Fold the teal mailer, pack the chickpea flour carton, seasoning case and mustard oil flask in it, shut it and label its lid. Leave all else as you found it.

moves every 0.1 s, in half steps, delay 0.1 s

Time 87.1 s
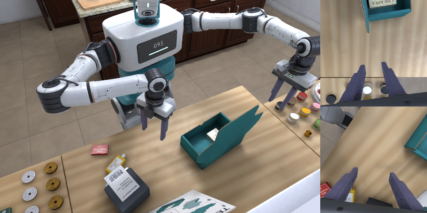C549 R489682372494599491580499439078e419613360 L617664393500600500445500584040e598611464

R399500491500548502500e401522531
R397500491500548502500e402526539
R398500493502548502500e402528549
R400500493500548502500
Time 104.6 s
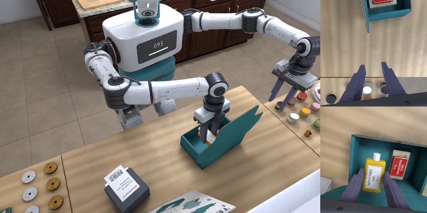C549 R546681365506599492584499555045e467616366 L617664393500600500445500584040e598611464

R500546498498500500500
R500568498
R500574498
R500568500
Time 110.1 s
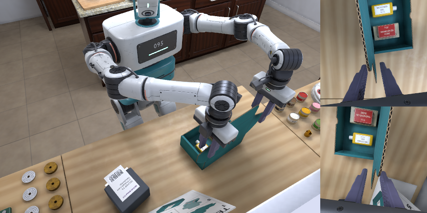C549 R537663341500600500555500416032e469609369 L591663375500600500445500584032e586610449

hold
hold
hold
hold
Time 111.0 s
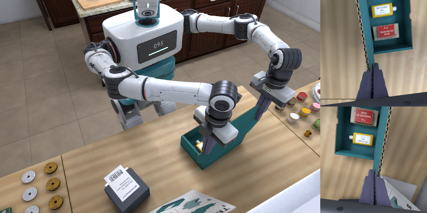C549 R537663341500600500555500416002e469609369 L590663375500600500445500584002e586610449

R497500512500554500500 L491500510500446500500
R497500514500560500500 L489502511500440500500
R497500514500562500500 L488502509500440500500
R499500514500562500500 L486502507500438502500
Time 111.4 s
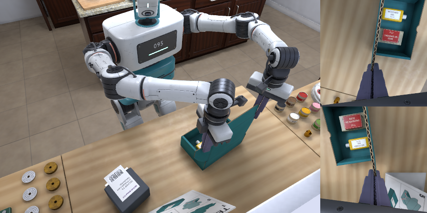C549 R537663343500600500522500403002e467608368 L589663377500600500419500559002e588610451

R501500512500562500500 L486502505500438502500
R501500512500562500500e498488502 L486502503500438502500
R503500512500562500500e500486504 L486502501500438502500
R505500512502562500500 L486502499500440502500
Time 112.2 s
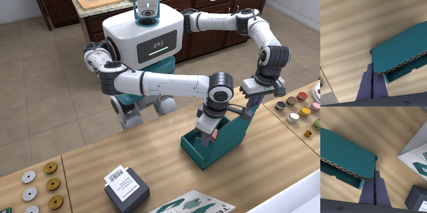C549 R538663348500600500436500423002e466605368 L583663378500600499404500471002e588607453

R495506522483544487500 L483508513482458491500
R485510527475520481500 L481512523473478485500
R479514529469506480500 L482516531469494482500
R478516531467502478500 L482520533467498480500
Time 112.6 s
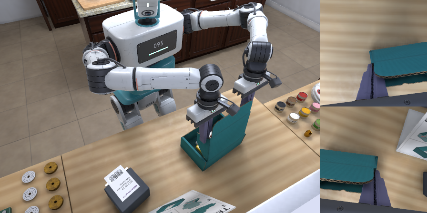C549 R537665353509599486416500446002e456601366 L579664381509599486417500444002e594604462

R477520529467500478500 L482522531467498480500
R479522527469500480500 L483524529469500480500
R481524523469502480500 L485528527469500480500
R485526521467502480500 L489530525467498478500
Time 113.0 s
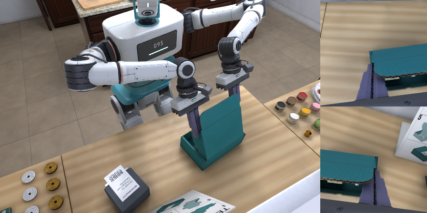C549 R532669359525589462416501446002e444597365 L575668387525589461417499444002e601603475

R485530519467502478500 L491532522467498478500
R485532517469502478500 L491534518469498478500e503518490
R487534515469500480500e544516500 L493536516469498480500e499526476
R489534511467500480500e560526501 L495536514469498480500
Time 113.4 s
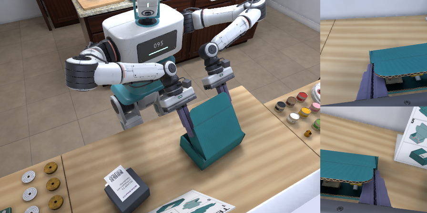C549 R530675364539571441416501446002e446597366 L572675392538570440417499445002e603606477

R493532510469502480500e568538499 L497534512469498480500
R494528506473502481500e568548503 L498532508473498481500
R494526504477500483500e562548505 L496530506477498485500e463504432
R496518504485500487500 L500520504484498491500e453466436
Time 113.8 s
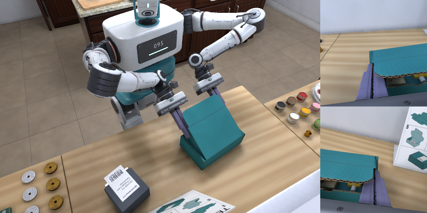C549 R528682366548549427416501445002e460605366 L570682394547548426416498445002e601616467

Le470470469
R502490496510500505500 L508492498510498505500
R504474492523500517500 L512478495525498515500
R505466490531500520500 L512470491533498520500
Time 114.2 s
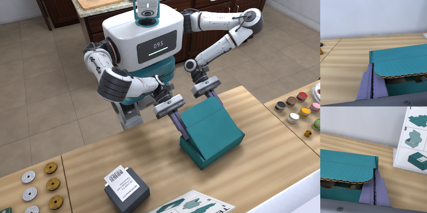C549 R527684367549544425416501445002e463608366 L570683395549543424416498445002e595609461

R507464488531502520500 L513468489533498522500
R509464484531502520500 L513468487533498522500e501448558
R511464483531502520500 L515468485533498522500e496456544
R507474488523500513500 L509476490523500517500e497478526
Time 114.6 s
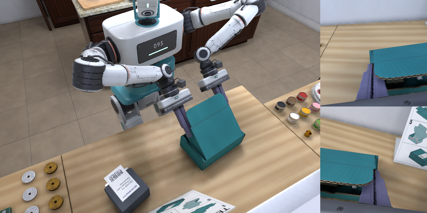C549 R529677365539569439416500446002e448597366 L572676392540568438417499445002e597596475

R504488494 L506490496e499492510
Le500500502
L502498500
R500496498500502498513 L502498498500498500513
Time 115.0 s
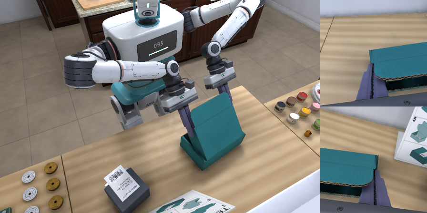C549 R530674363535577447416500445002e444595366 L573673391535576445417499445002e597593478

hold
hold
hold
R500500502 L500498500
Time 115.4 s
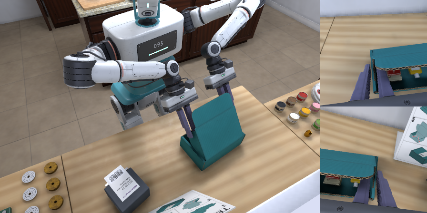C549 R530673363535577446416501446015e444595366 L573673391535576446417499444015e597593478

R487480513500498500500 L493478518502502500500
R465452528500496502500e465466516 L486452543
R443450513506498508500 L511450558510502505500
R427470478519500513500 L549470560521502511500
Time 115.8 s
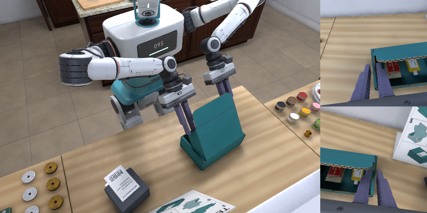C549 R527668366535577447416501445015e440592368 L572668395535577446417499445015e597590483

R457498444533496512500 L542470546522516503500
R504516426544490504500 L502452532521536485500
R530524418550488497500 L471438525519548471500e479466521
R538524418550488495500 L463438522518550469500
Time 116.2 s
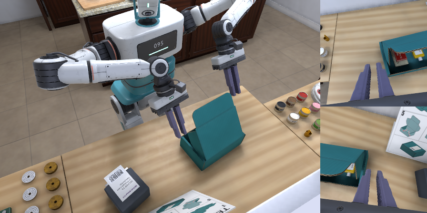C549 R519666356532589467418508443015e423598365 L577659406529584454410507457015e600591498

R548528427546488496500 L463446514517550471500
R561536441540492496500 L462456504517548471500
R570542456534494498500 L455470488517548471500
R577546470530496500500 L447482473519548473500
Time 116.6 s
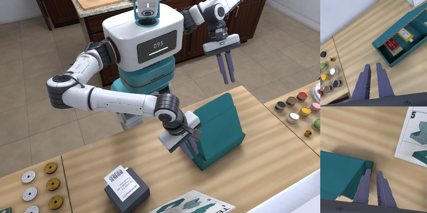C549 R529672340536593503423531444015e433610360 L569647409531583453405532495015e595584499

R581550488524498501500 L442490465519548473500e463468444
R583554510516500501500 L442492461517550471500e459470440
R580554530508500502500 L438492459517550471500e459476438
R572554546502500500500 L438494459519550471500e457482438
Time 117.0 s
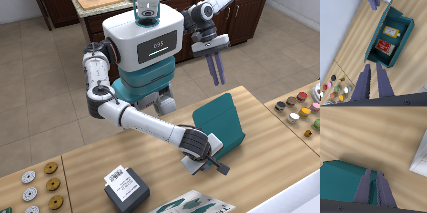C549 R546683337535591522424542450015e457621361 L556644402531582452420550534015e588577487

R569554555 L444502457517548473500
R567552557 L456512452515544475500
R552540545 L472514461509530484500
R525518521 L489508483504514494500
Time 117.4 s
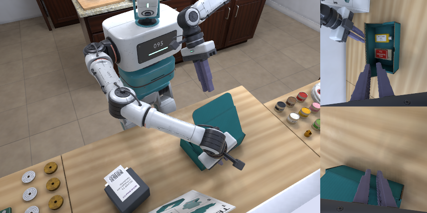C549 R561694348535591523424542450015e470628366 L544645393532582452449557565015e579575474

hold
R500498500
hold
R500500500500500500529 L502500500500500500485
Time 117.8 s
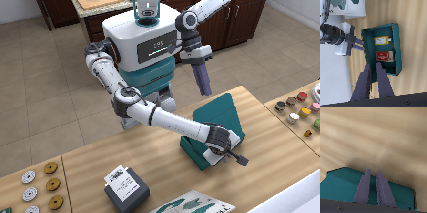C549 R564696351535591523424542450015e472629367 L543646390531582452455557569015e578576471

hold
L500500500
hold
hold
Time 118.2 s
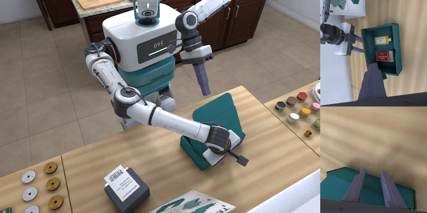C549 R564697351535591523424542450044e472629367 L543646390531582452455557569000e578576471

hold
R500502502 L504502494
R499508510 L509504484
R499512514 L515506475
R499512516 L515506473
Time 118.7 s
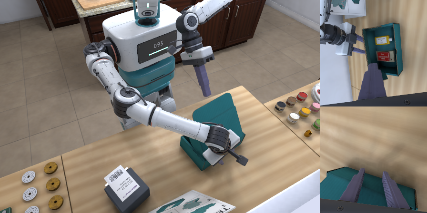C549 R564697352535591523424542450044e472629366 L544646389531582452455557569000e578576470

R501508512502502500500 L513510477
L507514486
R500502502 L502516496
L496520504
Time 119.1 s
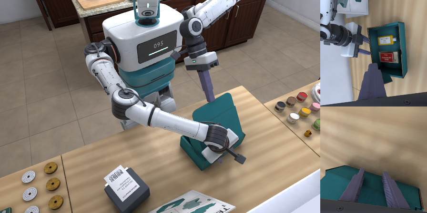C549 R564699354536591523424542451044e471629366 L547648384531582452455557569000e579578468

L494524506
L494528506
L496530506
L496532504
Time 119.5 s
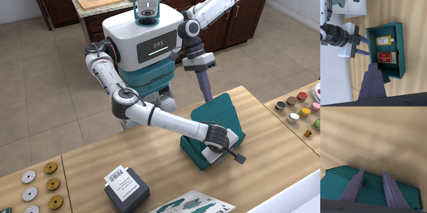C549 R564699354536591523424542451044e471629366 L545650386531582451455558568000e578578468

L498532502e496502494
L498534502
L498542502
L498554500
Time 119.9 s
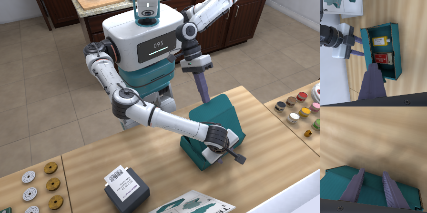C549 R564699354536590523424543450044e471630366 L543654389531582451455558568000e578578468

L500560496
L504558492
L507554488
L513550479
